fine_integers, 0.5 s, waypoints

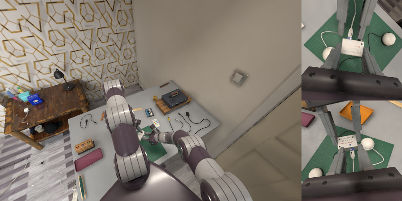R 288 348 915, -18 76 -62, 97 24 1, 30. L 268 393 908, 12 -50 -86, -97 -23 0, 49. Base. Camera 3 56 1728, 52 44 -73, 64 -77 0
28845,34789,91482,-14438,-18405,-7077,2965,26817,39274,90826,21529,-16972,6013,4872,0,0,0

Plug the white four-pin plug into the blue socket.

29453,32439,93596,-14452,-18409,-7058,3565,26814,39283,90841,21532,-16970,6011,3876,-1,5,0
